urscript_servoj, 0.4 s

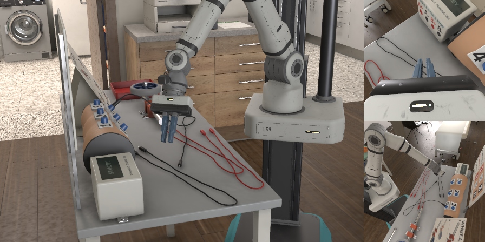R joints 35 27 110 56 22 -82, 593 -284 110, 56 -1 -83, -3 -100 0, 9. Torso joints 434. Base. Camera 1863 99 624, -91 -24 -33, -25 97 -3
servoj([0.6035, 0.4779, 1.9239, 0.9767, 0.3819, -1.4333])
rq_move(234)
set_torso([0.434])
set_base([0.000, 0.000, 0.0000])

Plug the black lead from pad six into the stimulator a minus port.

servoj([0.6814, 0.4903, 2.0857, 1.3073, 0.4390, -1.9917])
rq_move(191)
set_base([0.000, 0.000, -0.0007])
